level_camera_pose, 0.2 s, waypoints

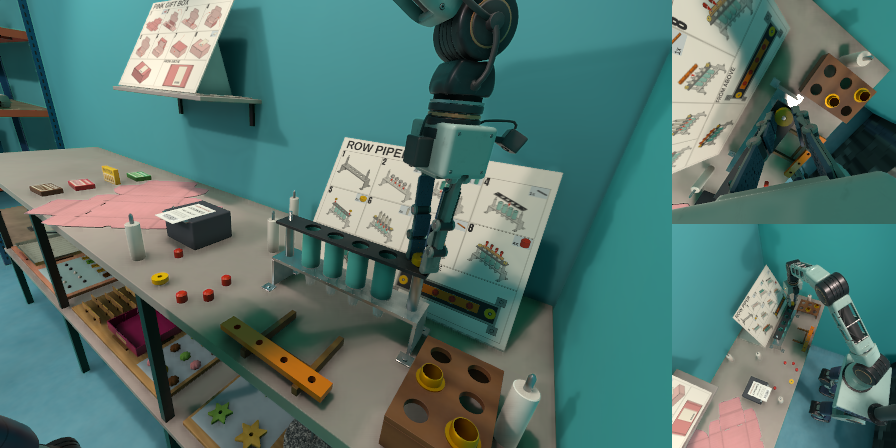R 146 197 390, 0 100 0, 25 0 -97, 29. Base. Camera 1165, 3 39 92, 100 -8 0
R536549347500600500525500403029 B500500500

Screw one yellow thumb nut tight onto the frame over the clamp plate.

R537549347500600500483500401018
